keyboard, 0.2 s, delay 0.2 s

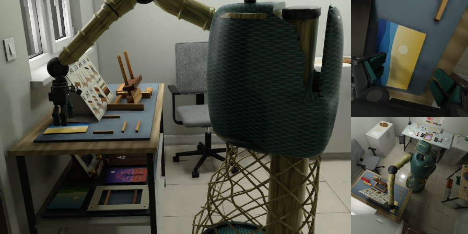R -489 506 1439, 1 100 -6, 5 -6 -100, 108. Base. Camera 1347, -1 33 95, 100 2 0

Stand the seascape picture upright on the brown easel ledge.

> f2 w2
